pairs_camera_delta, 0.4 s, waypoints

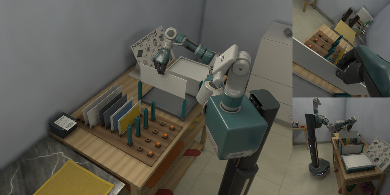R 95 -149 1612, -3 80 60, -54 50 -68, 0, tips 15 39 124, 24 52 125, 7 51 126, -10 41 63, -21 38 55. Base. Camera 2010, 0 -77 -64

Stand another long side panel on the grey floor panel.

position x=-1 y=+70 z=+61 rotation rx=+0.2 ry=-0.8 rz=-0.7 thumb thumb_x=+4 thumb_y=+29 thumb_z=-14 index index_x=-3 index_y=-11 index_z=-5 middle middle_x=-2 middle_y=-16 middle_z=-9 ring ring_x=+0 ring_y=+0 ring_z=+1 little little_x=+0 little_y=+0 little_z=+0 | base forward=+0 left=+0 turn_left=+0.0
